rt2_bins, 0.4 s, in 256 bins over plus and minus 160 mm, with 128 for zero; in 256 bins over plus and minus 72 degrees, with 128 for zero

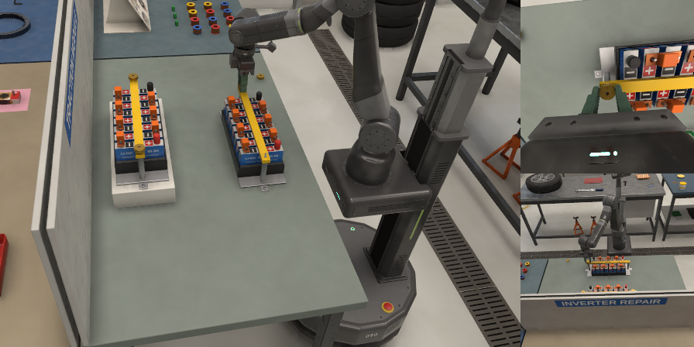R 441 -282 112, 0 0 -100, -2 100 0, 28. Base. Camera 765 1121 1067, -21 -70 -68, -97 21 8

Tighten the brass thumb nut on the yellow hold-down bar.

0 128 128 128 128 127 104 155 128 128 128
